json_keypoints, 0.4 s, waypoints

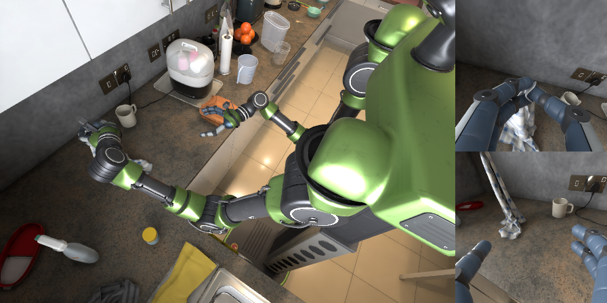R 513 -23 1161, 81 47 -35, 51 -86 0, 105, tips 0 -62 145, 12 60 147, -12 60 146. L 745 304 1275, 91 0 -42, 7 -98 16, 0, tips 0 4 145, 12 -6 147, -12 -4 146. Base. Camera 157 476 1903, 23 -49 -84, -84 -54 9
{"right": {"points": [415.9, -79.5, 1202.5, 481.4, 31.4, 1161.0, 544.7, -76.6, 1161.1], "thumb": [0.0, -61.8, 145.2], "index": [11.5, 60.5, 146.7], "middle": [-11.5, 60.4, 146.4]}, "left": {"points": [636.8, 303.5, 1326.1, 746.2, 293.8, 1276.7, 744.7, 313.5, 1273.6], "thumb": [0.0, 4.4, 144.7], "index": [11.5, -6.1, 147.2], "middle": [-11.5, -3.9, 146.0]}, "base": [0.0, 0.0, 0.000]}

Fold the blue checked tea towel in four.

{"right": {"points": [411.6, -86.4, 1196.8, 486.3, 9.5, 1157.8, 531.4, -65.6, 1157.7], "thumb": [0.0, -40.8, 145.2], "index": [11.5, 41.4, 146.7], "middle": [-11.5, 39.9, 146.4]}, "left": {"points": [613.4, 287.9, 1352.3, 723.4, 277.6, 1304.4, 722.1, 297.3, 1301.3], "thumb": [0.0, -23.5, 126.3], "index": [11.5, 18.1, 134.0], "middle": [-11.5, 16.9, 133.9]}, "base": [0.6, 0.0, 0.000]}
